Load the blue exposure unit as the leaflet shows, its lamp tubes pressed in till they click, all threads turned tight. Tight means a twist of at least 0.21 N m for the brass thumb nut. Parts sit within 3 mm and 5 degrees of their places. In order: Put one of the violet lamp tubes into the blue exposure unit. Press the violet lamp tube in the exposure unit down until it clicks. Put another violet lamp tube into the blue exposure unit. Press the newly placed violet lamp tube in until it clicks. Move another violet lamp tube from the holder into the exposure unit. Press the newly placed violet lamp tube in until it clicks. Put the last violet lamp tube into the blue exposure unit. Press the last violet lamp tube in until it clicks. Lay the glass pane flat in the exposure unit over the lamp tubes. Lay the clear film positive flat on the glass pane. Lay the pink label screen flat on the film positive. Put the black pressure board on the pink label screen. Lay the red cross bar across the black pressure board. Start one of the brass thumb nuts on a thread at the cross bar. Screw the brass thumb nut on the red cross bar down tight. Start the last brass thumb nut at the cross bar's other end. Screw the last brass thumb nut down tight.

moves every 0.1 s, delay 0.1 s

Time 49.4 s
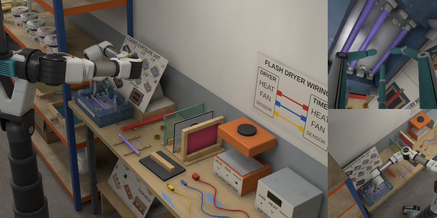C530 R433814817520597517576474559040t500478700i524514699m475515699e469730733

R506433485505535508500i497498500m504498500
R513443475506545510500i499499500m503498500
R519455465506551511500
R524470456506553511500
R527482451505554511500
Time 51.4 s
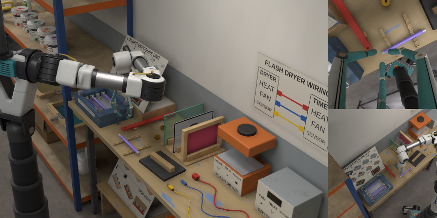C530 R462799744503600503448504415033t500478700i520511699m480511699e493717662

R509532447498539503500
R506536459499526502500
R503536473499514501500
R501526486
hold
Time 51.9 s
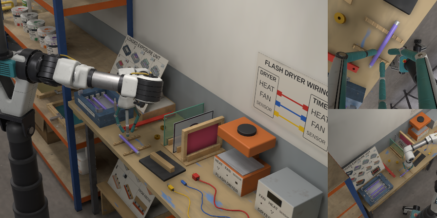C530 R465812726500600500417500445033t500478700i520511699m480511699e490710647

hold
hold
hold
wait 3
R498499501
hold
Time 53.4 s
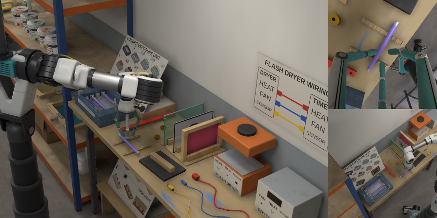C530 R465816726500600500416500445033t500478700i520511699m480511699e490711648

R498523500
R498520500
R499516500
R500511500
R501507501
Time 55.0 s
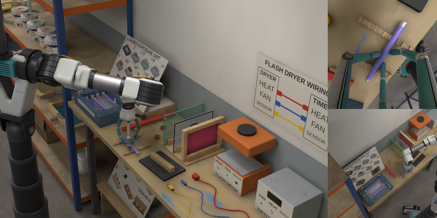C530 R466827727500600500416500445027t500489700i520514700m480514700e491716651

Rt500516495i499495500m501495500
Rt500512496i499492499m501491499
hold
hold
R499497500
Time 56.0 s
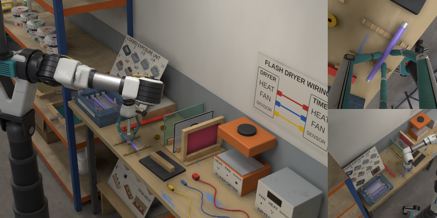C530 R467821727500600500416500445027t500492700i520516700m480516700e491714650

R493431515
R489434526
R482447542e507513535
R477461555e509522553
R473474564
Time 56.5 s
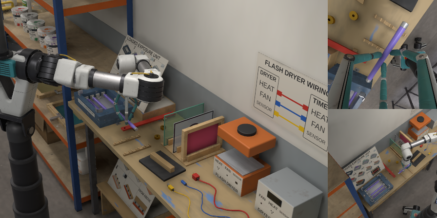C530 R464797736500600500416500445027t500492700i520516700m480516700e491711651

R472483569
R471488570500500499500
R470492570
R469495570
R470497571
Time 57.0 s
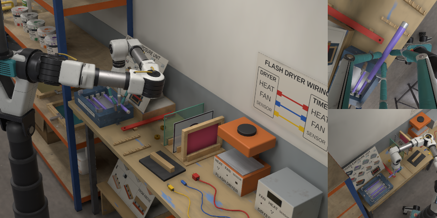C530 R452791766500600499416500445027t500492700i520516700m480516700e491724687

R470498571
R470498570
R469499570
R469501570
R470508568
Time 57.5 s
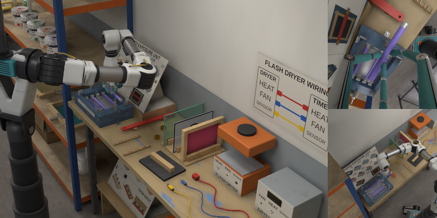C530 R442791792500600499416499445027t500492700i520516700m480516700e483728711

R471517565
R475532555
R479545543
R486550527
R492546514
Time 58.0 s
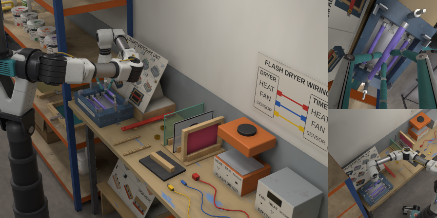C530 R432801815500600499416499445027t500492700i520516700m480516700e468731733

R496531505
hold
hold
hold
hold
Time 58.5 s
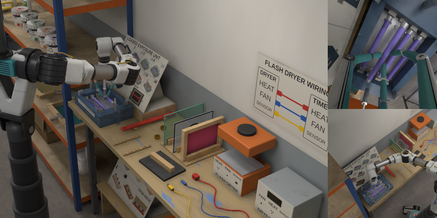C530 R431811817500600500416500445027t500492700i520516700m480516700e465737735

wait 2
R499505500
R499511500500499500500
R499517499
R498518499
R498517499
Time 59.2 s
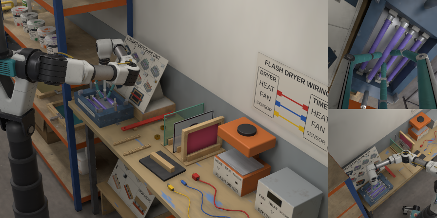C530 R431814817500600500417500445027t500492700i520516700m480516700e464738735

R498514500
R499511500
R499508499
hold
hold
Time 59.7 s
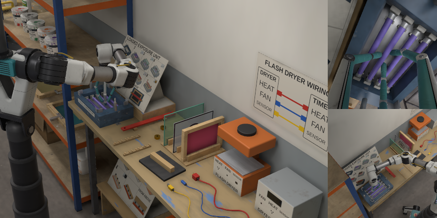C530 R431821817500600500417500444027t500492700i520516700m480516700e463740734

hold
R499499500
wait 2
Rt500489500i515508500m485508500
Rt500491499
Rt500491498i515509500m485509500
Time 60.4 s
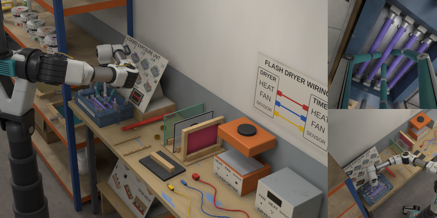C530 R431821817500600500417500444039t500489699i527519700m473519700e463741734

Rt500492501i505503500m495504500
Rt500491503i499501500m500502500
Rt500492505i495499500m504500500
Rt500495504i491498500m507500500
Rt500497504i489497500m510499500
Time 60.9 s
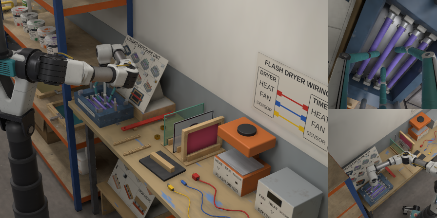C530 R430821817500600500417500444049t500485699i531523700m468522700e463740734

Ri497499500m509498500
Ri503500500m501499500
Rt500495501m495500500
Rt500494499i504501500
Rt500494498m496500500
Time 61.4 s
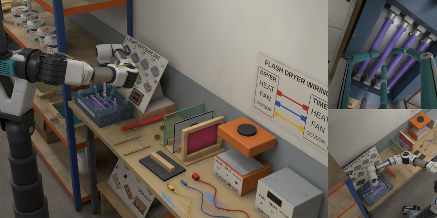C530 R430820817500600500417500444043t500487701i529521700m473521700e463740734

Rt500493498m498500500
R500498500
R500493500t500493502
R501488501501499498500t500494504
R501486501503498496500t500500504
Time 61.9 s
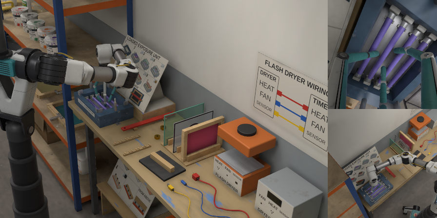C530 R430819817500600500417500444048t500482699i530522700m470521700e463740734

R503486502505496493500t500505503
R504489503507494491500t500508502
R504493504507494491500t500504499i501499500m499499500
R503498503506495493500t500500498i502498500m498499500
R501503502i502498500m498499500
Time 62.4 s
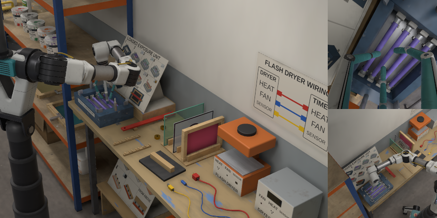C530 R433816819510599508421513440045t500488701i531521700m469520700e465737733

R500507501m498499500
R499510499
R499513499500500499500i502499500
R500514499i503500500m499500499
R500514500i503501502
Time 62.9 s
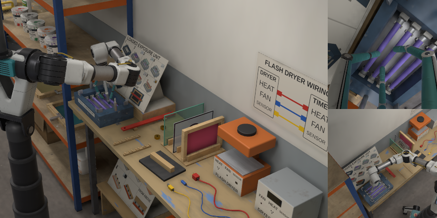C530 R433817820511599510422515439045t500487700i532518698m468518699e465738733

Ri503503504m497503501
Ri499503504m496504503
Ri496504504m495505503
R501513499i495504504m496506504
R501511499t500493500i498500501m502499501
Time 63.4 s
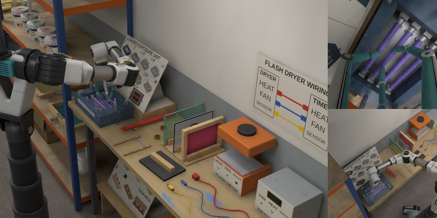C530 R433817820512599509422515439045t500487700i532518699m468518699e464738734

R500498499i494497500m507496500
R500481499t500495499i489494500m511494499
R502459498501502499500i490495500m511495500
R502437495502505501500i491495500m510495500
R506427487503511503500t500504499i497498499m503498499
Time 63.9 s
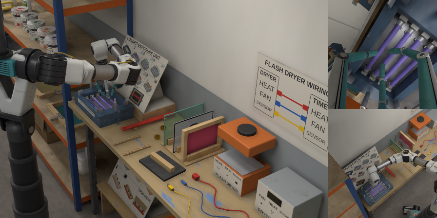C530 R434811820512599510422515439034t500481699i522513699m478513699e466736734

R513428478504517505500t500516495i483490494m517490494
R523438466504522506500t500499501i498499501m502499501
R531450455504525507500t500503500i493496499m508496499
R538463447504527508500t500490503i506504503m494504503
R542474441504528509500m496502501e537490431
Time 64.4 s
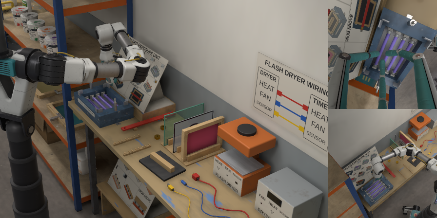C530 R441786809508599513408512462015t500487698i512507698m489507698e476727724

R543481439504528509500
R544485437503528509500
R544487437502528510500
R545487438502528510500
R548488441502528510500
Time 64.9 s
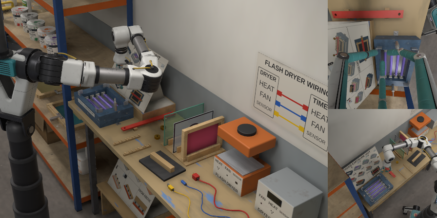C530 R459779786501599517400501500026t500481700i517510699m484510699e490723695

R551489444502528510500
R556490448501527510500
R560491452501527511500
R564493458501527511500
R567494462501528511500
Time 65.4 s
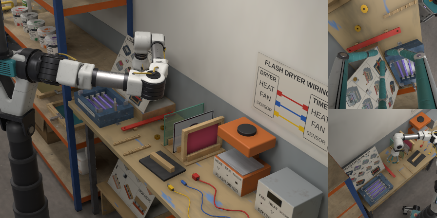C530 R480776765494598520408486536026t500481700i517510699m483510699e493715665

R569496467500528511500
R571496470499528511500
R572497472499527511500
R572499472499526510500
R570502472499522509500
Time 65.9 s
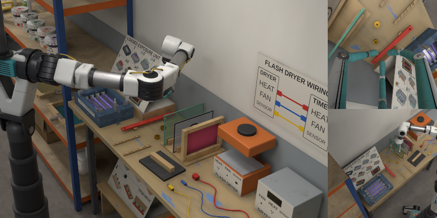C530 R508775753486596523431474567026t500481700i517510699m483510699e491708651

R566507473499517507500
R552515479500511504500
R537521485
R520518491
R508510495
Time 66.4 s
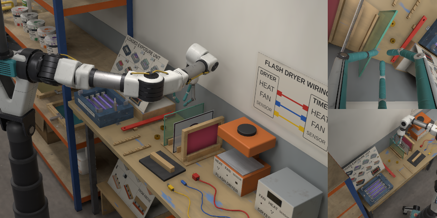C530 R531780744483595526448469579026t500481700i517510699m483510699e491710651

hold
hold
hold
R497506499
R496513499
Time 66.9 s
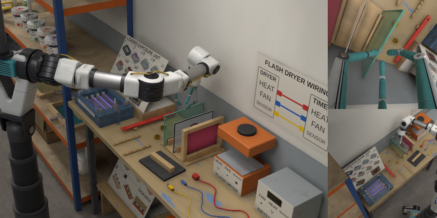C530 R532782744483595526448469580026t500481700i517510699m483510699e491710652

R496521499
R497523499
R498522499
R499519498
R500513496
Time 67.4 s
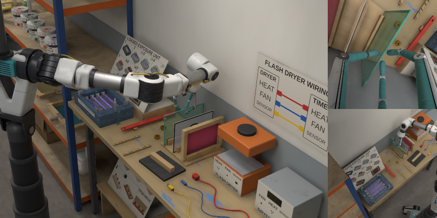C530 R532790744483595526448469580026t500481700i517510699m483510699e491711652

R501507495500501500500
R501502495
hold
R499499498500500500500
hold
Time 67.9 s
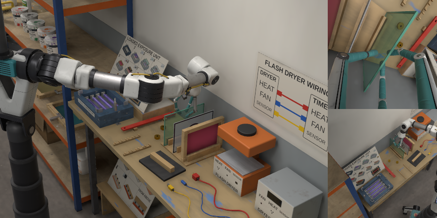C530 R532793742483595526448469580026t500481700i517510699m483510699e491712651

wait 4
R498498499
hold
hold
Rt500518496
Rt500520495
Rt500519494
Rt500518493
Rt500519492
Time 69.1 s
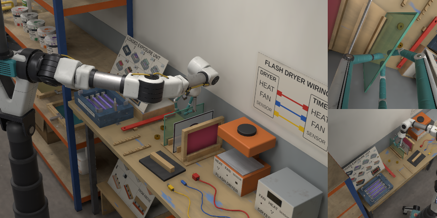C530 R532793742483595526448469580016t500497696i517511699m483511699e491712651

Rt500519492i500497500
Rt500520490
Rt500521490
Rt500521488
Rt500521488i499493499m501493499
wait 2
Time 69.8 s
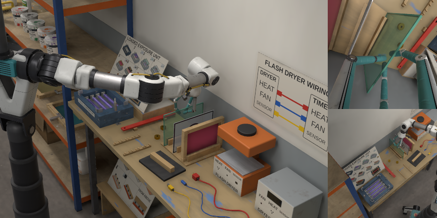C530 R533794742483595525448470580024t500506693i517517700m483517700e491712651

R499493497
R501489494
R501477494
R499465495
R493450497500498499500
R485439498500495498500
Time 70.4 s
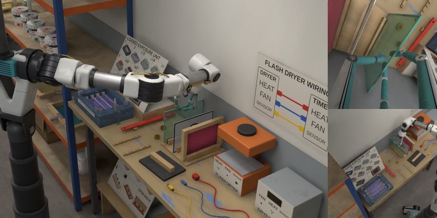C530 R533785740483595526448469580025t500507692i517518700m483518700e491709649

R471443499500489495500
R458453499501483493500
R451468499500479491500
R451478500500477491500
R452485500500476491500
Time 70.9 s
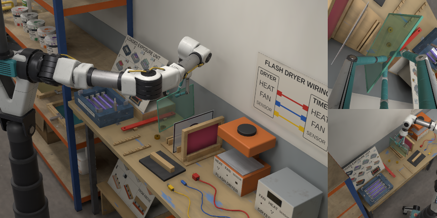C530 R521770740487596523432474569026t500508692i517518700m483518700e490703644

R453490500500475491500
R453492500500475491500e498496490
R452492501499475491500
R453492503499475491500
R453493505498475491500
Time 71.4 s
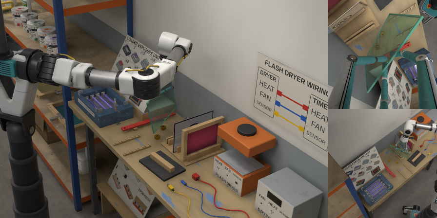C530 R503767740493598519411485542026t500508692i517519700m483519700e488700640

R454493509498475492500
R454494512498475492500
R456494517498475492500
R457495520498475493500
R460494524497475493500
